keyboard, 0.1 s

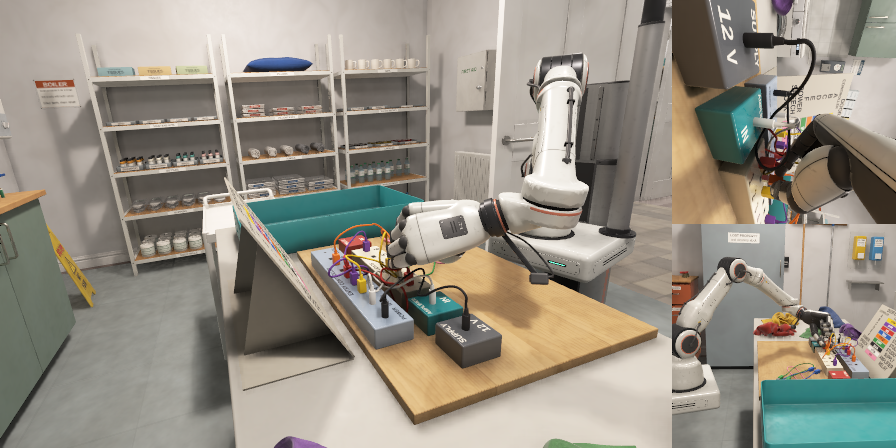R 109 291 682, -38 54 75, -92 -10 -39, 1, tips 20 48 177, 24 77 178, 9 64 89, -14 62 79, -31 59 72. Base. Camera 388, -2 29 96, 100 6 0

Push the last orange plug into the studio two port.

> d1 x1
